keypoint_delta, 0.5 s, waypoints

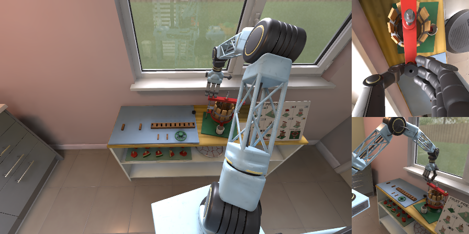R 259 630 842, -1 100 -2, -30 -2 -95, 30, tips 0 -26 176, 30 21 177, 0 28 179, -30 22 177. Camera 918, 0 72 69, 100 0 0

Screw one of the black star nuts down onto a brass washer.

R499502496502499488501501519t500506498i500500500m500493498r500499499
